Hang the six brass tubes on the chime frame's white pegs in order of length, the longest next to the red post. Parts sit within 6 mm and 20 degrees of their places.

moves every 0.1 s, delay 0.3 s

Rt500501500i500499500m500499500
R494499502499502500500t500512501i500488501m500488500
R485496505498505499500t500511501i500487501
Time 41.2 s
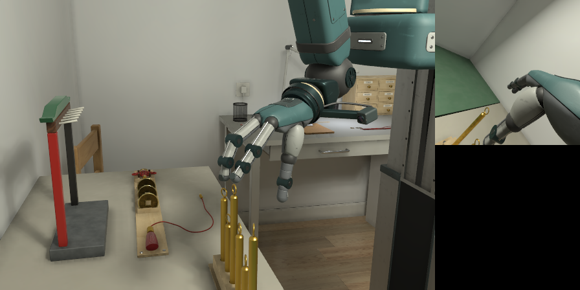C515 R511547389469588463437452439096t515488623i521606624m504606625e522432406

R472493509496510498500t500514501i500487501m500488500
R460491514495513497500t500513500i500488500m500488500
R452490519494516497500t500513500i500489500m500488500
R449490523493517497500t500512500i500490500m500488500
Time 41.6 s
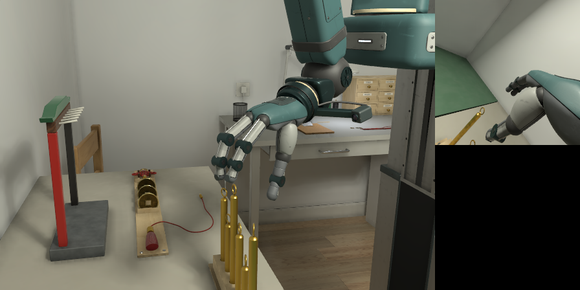C515 R505546391468587463432451445079t515500624i521592626m504595625e519430410

R449490528492518497500t500512500i500489500m500488500
R451491533492518497500t500510500i500488500m500488500
R455493538492518498500t500509500i500488500m500488500
R459494543492518499500t500509500i500494500m500489500
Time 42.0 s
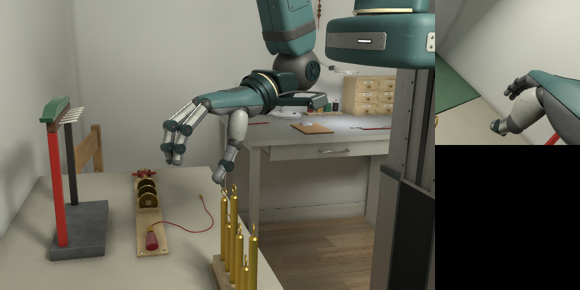C515 R485542399463585463420451467050t515515625i521579626m504580625e512425423

R463495547492518499500t500508500i500494500m500495500
R466496550492518499500t500503500m500496500
R469497552492518500500m500499500
R473498554492518500500t500505499i500495499m500497499
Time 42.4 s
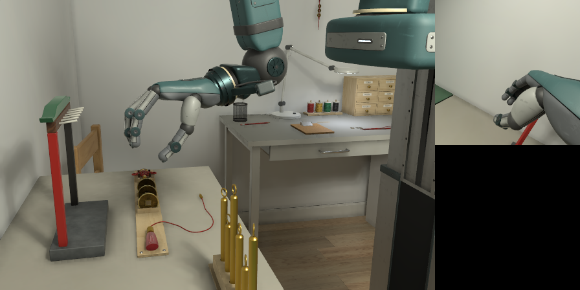C515 R468539416456582463413451494027t515525625i521568626m504567626e506424437

R478499556492518501500t500502500i500499500m500499500
R481499558492517501500
R485500559492517502500i500502500m500501500
R489500559492517502500
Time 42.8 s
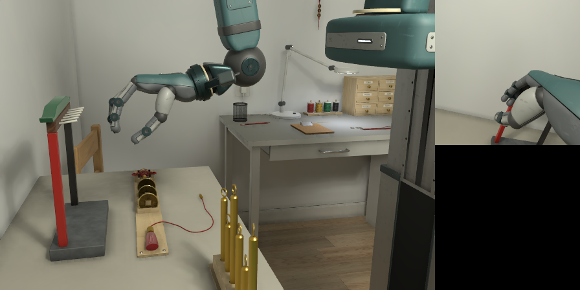C515 R457538437447577465415452522020t515529624i521563625m504565625e502425451

R493501560492517502500
R496501561492517502500
R500502561493517503500
R503502560493516503500
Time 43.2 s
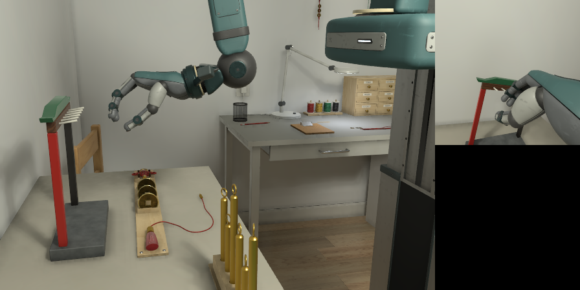C515 R452538460438572470424454547022t515528625i521565625m504566625e500427466

R507503559493516504500
R510503559493517504500
R514504559493516504500
R518503558493516505500
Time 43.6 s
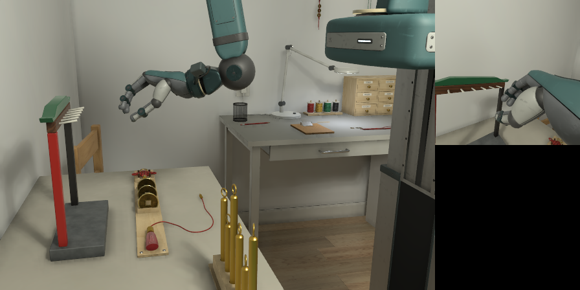C515 R452539484428566478440457567022t515528625i521565625m504566625e500430481

R521504556493516505500
R523504555494516505500
R527505554494516505500
R530506552494516506500
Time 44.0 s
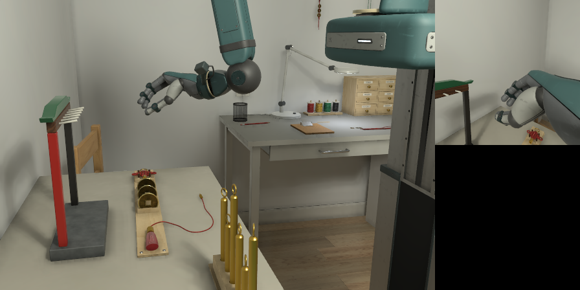C515 R459540508420559489460462583022t515528625i521565625m504566625e504434497

R533506550494516506500
R535506548495516507500
R538506546495516507500
R540507544495516507500
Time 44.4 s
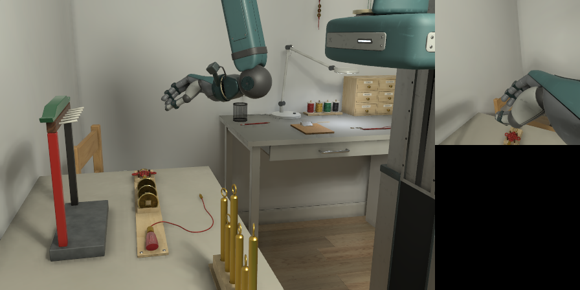C515 R470542529415552502482467593022t515528625i521565625m504566625e510439511

R542507542496516507500
R544507540496516507500
R547508537496516508500
R548508534497516508500
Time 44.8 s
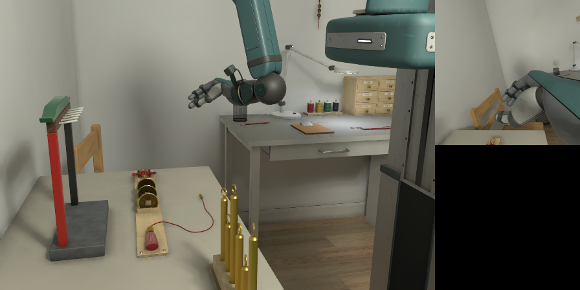C515 R486544547412544518506473596022t515528625i521565625m504566625e519445524

R550508531497516508500
R551508529497516508500
R553509526498516509500
R554509523499516509500
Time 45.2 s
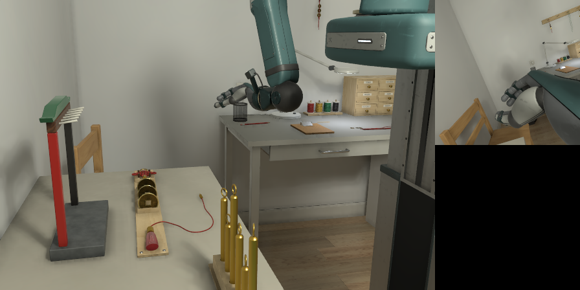C515 R505547561413535535530480593022t515528625i521565625m504566625e532451535

R555509521499516509500
R555509518499515508500
R556510514499515508500
R557510511500515509500
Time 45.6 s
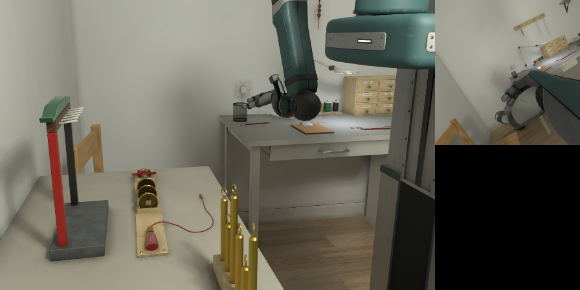C515 R527550571419525553552487585022t515528625i521565625m504566625e547459543

R555510509500515509500
R551509507501514508500
R542507505501511506500
R531505503501508504500
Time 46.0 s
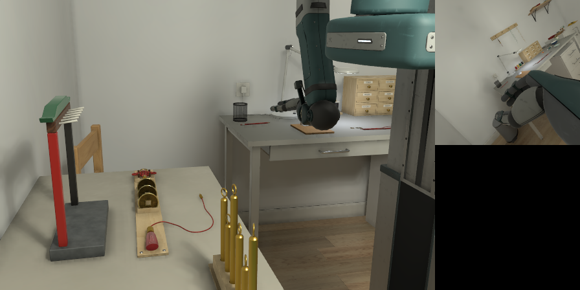C515 R549554577429516569569495572022t515528625i521565625m504566625e563466547

R519503501500505503500
hold
hold
hold
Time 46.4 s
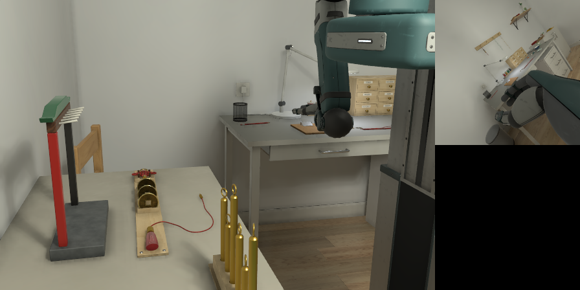C515 R563556578437511577578500563022t515528625i521565625m504566625e572470548

hold
B499500504
R500500500 B497500510
B496500518
B494500525
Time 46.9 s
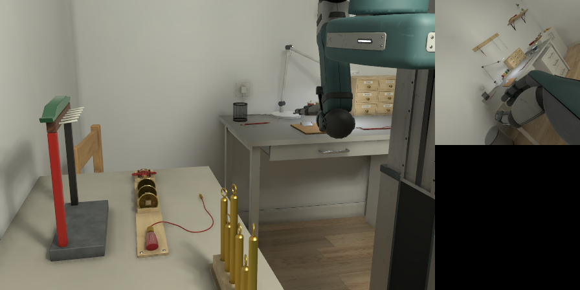C515 R563556578437510577578500563022t515528625i521565625m504566625e573470548

B492500532
R499500500 B490500539
B489500545
B487499552
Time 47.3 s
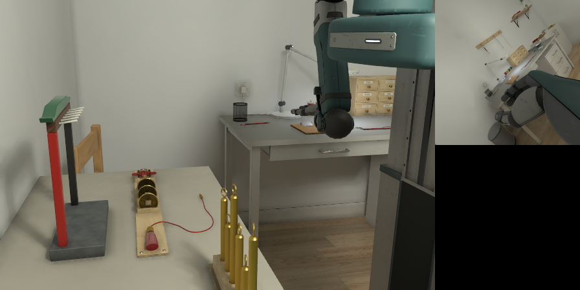C515 R558556577433511573573500568022t515528625i521565625m504566625e570470548

B486499557
B484499562
R500500500 B483499566
B482499572
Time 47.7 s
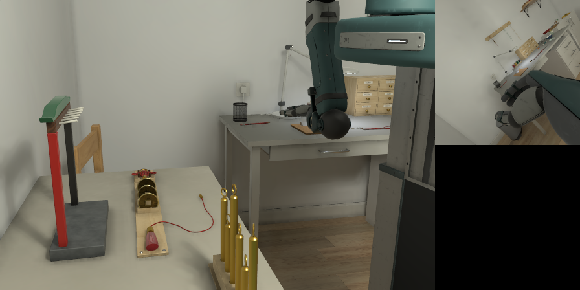C515 R547556572423510563563500578022t515528625i521565625m504566625e563470545

B481499576
B480498580
B479498583
B479498585
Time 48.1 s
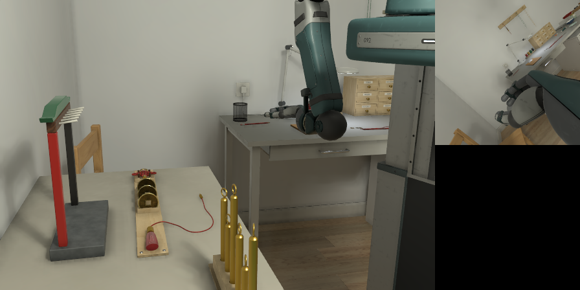C515 R534556564412510546546500589022t515528625i521565625m504566625e555470540

R499500499 B478498586
B477498588
B477498589
B478498589
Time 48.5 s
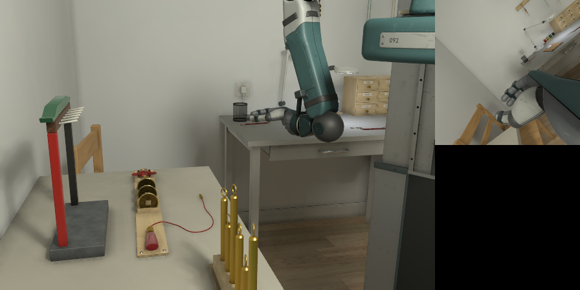C515 R520556550403510523523500597022t515528625i521565625m504566625e546470532

R500500500 B478498589
B478498588
B478498587
B479498585
